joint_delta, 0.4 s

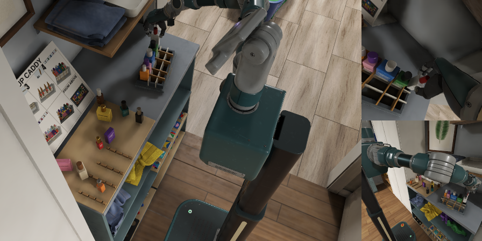R joints 80 79 -111 72 121 -26 -35, 518 -539 136, 1 0 -100, 99 13 1, 33, tips 15 21 124, 24 69 126, 6 69 125, -10 43 56, -22 42 51. Torso joints 867. Base. Camera 42 571 1321, 15 -52 -84, -93 -36 6

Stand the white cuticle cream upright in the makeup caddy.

R497495501496502501500485t501515497i499492498m500493498r500499500l500500500 B500500500
